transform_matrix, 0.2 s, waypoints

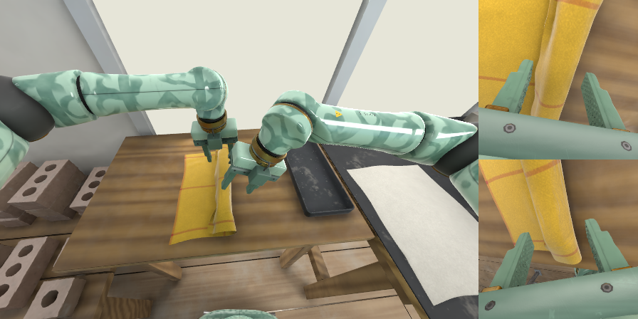R 430 8 88, -3 42 -91, 9 -90 -42, 57. L 543 63 74, 5 -4 -100, 9 -100 5, 54. Base. Camera 205 1 437, 67 1 -74, 1 -100 0
right matrix: 0.996 0.086 -0.027 0.430 0.090 -0.903 0.419 0.008 0.012 -0.420 -0.907 0.088; gripper: 0.057
left matrix: 0.995 0.086 0.049 0.543 0.088 -0.995 -0.043 0.063 0.045 0.047 -0.998 0.074; gripper: 0.054
base: 0.000 0.000 0.000

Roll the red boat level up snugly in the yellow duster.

right matrix: 0.996 0.081 -0.036 0.445 0.087 -0.845 0.527 -0.012 0.012 -0.528 -0.849 0.089
left matrix: 0.997 0.081 0.008 0.533 0.081 -0.997 -0.006 0.053 0.008 0.007 -1.000 0.061
